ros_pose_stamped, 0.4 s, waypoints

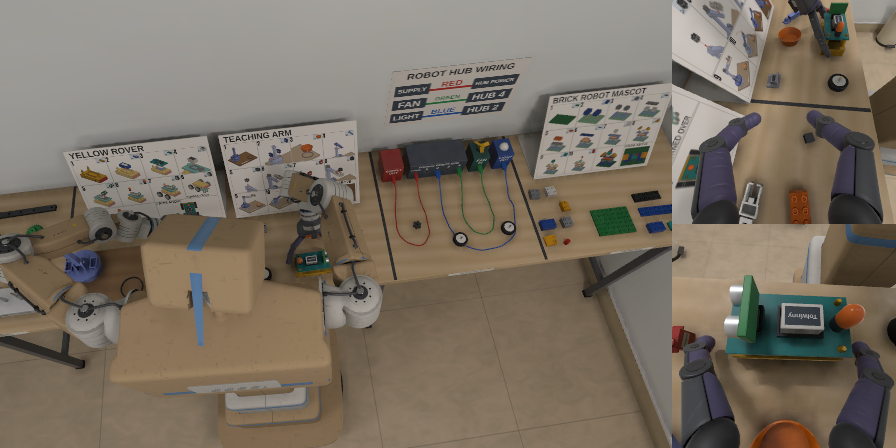R 294 -184 21, -64 -4 -77, -7 100 0, 126, tips 0 -86 139, 0 86 139. L 363 141 126, 16 -73 -66, -98 -20 -1, 54, tips 0 35 146, 0 -35 147. Base. Camera -248 -202 1437, 42 -4 -91, -7 -100 1
right_pose: {position: {x: 0.2943, y: -0.1839, z: 0.0211}, orientation: {x: 0.034, y: -0.939, z: 0.010, w: 0.341}}
right_gripper: {position: 0.1261}
right_thumb: {thumb_x: 0.0000, thumb_y: -0.0864, thumb_z: 0.1389}
right_index: {index_x: 0.0000, index_y: 0.0862, index_z: 0.1391}
left_pose: {position: {x: 0.3625, y: 0.1410, z: 0.1262}, orientation: {x: 0.704, y: -0.577, z: 0.324, w: 0.256}}
left_gripper: {position: 0.0536}
left_thumb: {thumb_x: 0.0000, thumb_y: 0.0350, thumb_z: 0.1463}
left_index: {index_x: 0.0000, index_y: -0.0352, index_z: 0.1469}
base: {forward: 0.0000, left: 0.0000, turn_left: 0.000}

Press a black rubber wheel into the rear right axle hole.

right_pose: {position: {x: 0.2936, y: -0.1842, z: 0.0174}, orientation: {x: 0.033, y: -0.940, z: 0.009, w: 0.340}}
right_thumb: {thumb_x: 0.0000, thumb_y: -0.0865, thumb_z: 0.1391}
right_index: {index_x: 0.0000, index_y: 0.0856, index_z: 0.1390}
left_pose: {position: {x: 0.3626, y: 0.1411, z: 0.1261}, orientation: {x: 0.704, y: -0.578, z: 0.323, w: 0.256}}
left_gripper: {position: 0.0535}
left_thumb: {thumb_x: 0.0000, thumb_y: 0.0350, thumb_z: 0.1464}
left_index: {index_x: 0.0000, index_y: -0.0351, index_z: 0.1470}
